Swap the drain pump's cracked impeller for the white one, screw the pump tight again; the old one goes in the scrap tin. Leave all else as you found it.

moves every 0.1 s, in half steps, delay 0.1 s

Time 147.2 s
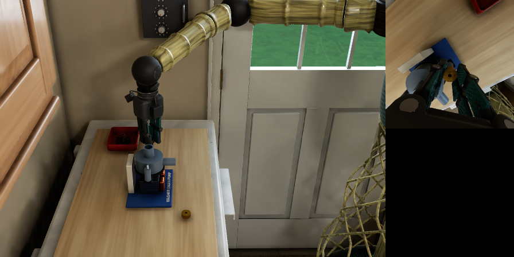C530 R469678543500600500581500559023e538606647

R498506502500602500500
R498504502500602500500e482494456
R498504502500604500500
R498504502500602500500e484498458
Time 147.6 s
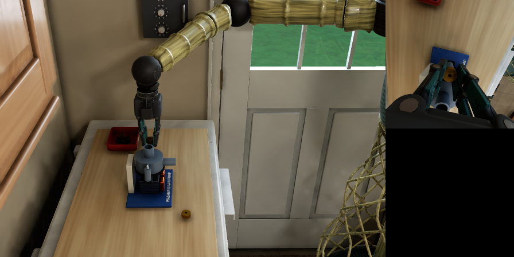C530 R469678543500600500599500487023e538607647

R498504502500602500500
R498504502500602500500e482494456
R498504502500602500500
R500504502500602500500e484494460
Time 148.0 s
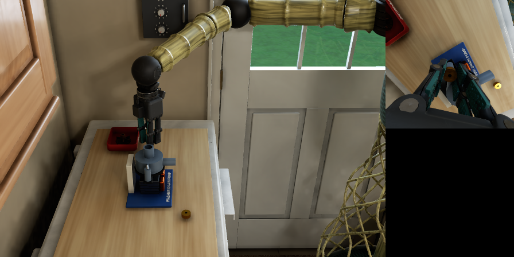C530 R469678543500600500562500422023e538608647

R500504502500602500500
R500504502500602500500e484498458
R500504502500602500500
R498504502500602500500e484498458
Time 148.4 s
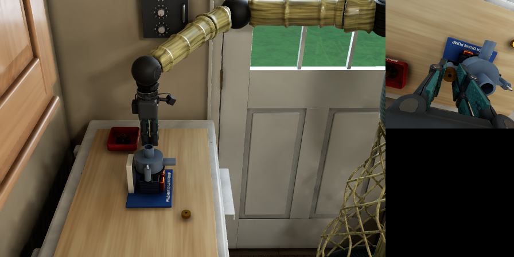C530 R469678543500600500491500400023e539609647

R498504502500602500500
R498504502500602500500e482496456
R498504502500602500500
R498504502500576500500e484494460
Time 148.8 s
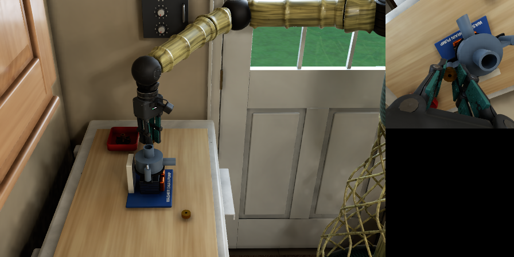C530 R469678543500600500425501434023e539610647

R498504502500536500500
hold
hold
R498504502500486500514
